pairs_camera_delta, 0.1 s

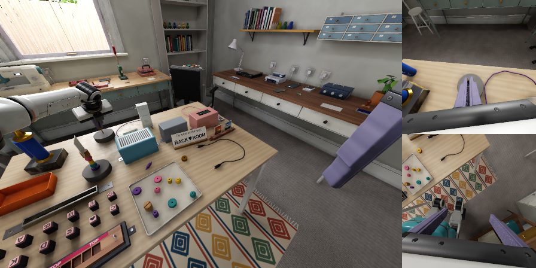R 259 64 183, 0 79 62, 99 7 -8, 128. L -526 -43 692, -45 41 79, 64 -47 61, 4. Base. Head 6 38. Camera 473, 0 -79 -62

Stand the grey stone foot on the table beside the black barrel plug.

R: position x=+0 y=+0 z=+0 | L: position x=+0 y=-11 z=-9 rotation rx=+0.0 ry=+0.0 rz=+0.1 grip=-4 | base forward=+0 left=+0 turn_left=+0.0
